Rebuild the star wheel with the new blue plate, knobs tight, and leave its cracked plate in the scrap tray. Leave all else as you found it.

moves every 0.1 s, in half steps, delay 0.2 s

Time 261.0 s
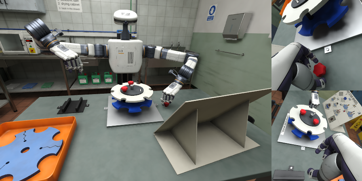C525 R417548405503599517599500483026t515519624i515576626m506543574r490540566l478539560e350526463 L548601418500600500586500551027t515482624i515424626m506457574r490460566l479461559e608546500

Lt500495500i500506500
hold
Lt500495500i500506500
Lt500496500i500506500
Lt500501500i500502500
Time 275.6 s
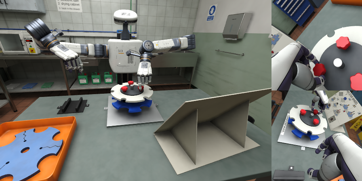C525 R417548405503598517599500483026t515519624i515576626m506543574r490540566l478539560e350526463 L504570409501600501531499595017t516475624i515431625m507457568r490460561l479460555e586517472

L500500500500590502500
L500500500500590502500t499485496m500499498r500499498l500499498e495582479
L500500500500598500500e474598461
L502500500502598502500
L500500500502566502500m500499499r500499499l500499499
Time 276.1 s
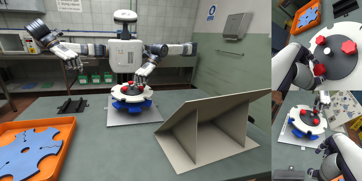C525 R417548405503599517599500483026t515519624i515576626m506543574r490540566l478539560e350526463 L504570409500600500590500544017t517475624i515431625m507456564r490459557l479459552e587534469

hold
hold
Lt495485496r499499499
hold
L500500498498516500500
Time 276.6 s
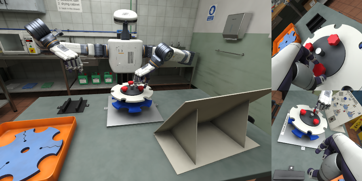C525 R417548405503599517599500483026t515519624i515576626m506543574r490540566l478539560e350526463 L504570409499600500600501507017t518475624i515431625m507455563r490458556l478458551e583538466

L500500498498538500500
L500500498500554500500
L500500500502560498500
L500500500500546498500t495486496i503517495e465494476
L500500502500524500500
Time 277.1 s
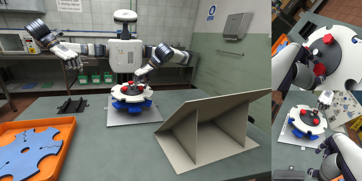C525 R417548405503598517599500483026t515519624i515576626m506543574r490540566l478539560e350526463 L504570409500600500597500476017t518475624i514431625m507455563r490457556l478458551e577539461

hold
hold
hold
L500500500500530500500
L502500500500560500500
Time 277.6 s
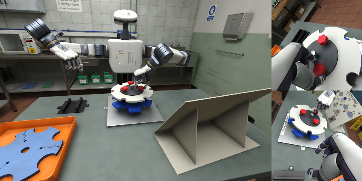C525 R417548405503599517599500483026t515519624i515576626m506543574r490540566l478539560e350526463 L504570409500600500594501467017t517475624i515432625m507455563r490457556l478458551e575538459

L500500500500576498500t494486496
Re500500500 L500500500500576498500e433486466
L500500500500576500500e434474473
L500500500500572500500e440460480
L498500498500548500500
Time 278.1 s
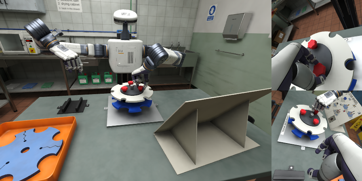C525 R417548405503599517599500483026t515519624i515576626m506543574r490540566l478539560e350527463 L505570409500600501560501420017t518474624i515431625m507455563r490457556l478458551e560536452

Lt491487496
hold
hold
Lt492490498i503513497e500490502
L494498497t497497499i501505499
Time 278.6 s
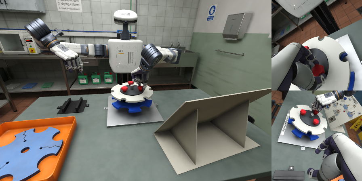C525 R417548405503599517599500483026t515519624i515576626m506543574r490540566l478539560e350526463 L505570409500600501543501410016t519474624i515432625m507455563r490457556l478458551e555533450

L494496497t500501500i500499500e501482504
L496494497t499503500i499497500e496482499
L496476497t499505500i500495500e497480504
L500458500498496500500t497515500i500485500m500501505r500502504l500502504e500478502
L508432503500478498500t496513500i500488500m500502507r500501504l500501503e513464508
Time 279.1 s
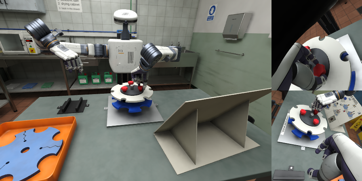C525 R417548405503598517599500483026t515519624i515576626m506543574r490540566l478539560e350527463 L504568409500600501542501409021t520477624i514428625m507455563r490457556l478458551e555529451

L521420508503456496500m500502508r500502507l501502506
L554422519505434495500t498503500m500500506l501500503
L586436531505420495500i501500500r500500504l500500503
L613464541507414495500m500500502r500500502l500500502e641486588
L622486547509412495500r500500502e641504605
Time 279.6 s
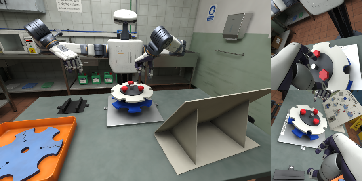C525 R416548405503598517599500483026t515519624i515576626m506543574r490540566l478539560e350526463 L514550412503600503576500435040t516491624i515416625m507456573r490460564l478460557e569521458

L626498547511412498500t499500500e629516613
L622500545508414499500r500500501l501500501e613518622
L615502541508420499500e591514621
L607500540508426499500e571512611
L592500534508438501500e553514598
